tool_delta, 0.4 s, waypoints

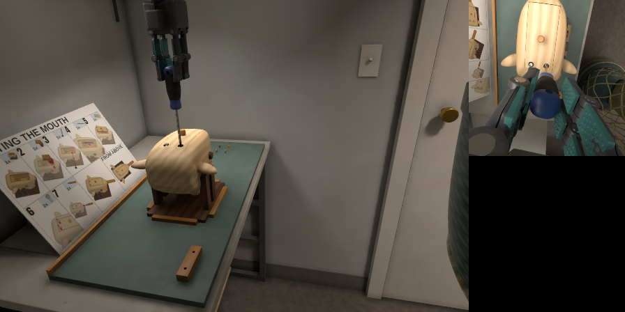R -147 110 720, -1 100 0, 92 0 -40, 31. Base. Camera 1329, -2 42 91, 100 4 0

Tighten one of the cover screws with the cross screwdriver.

R502501498499501500469 B500500500
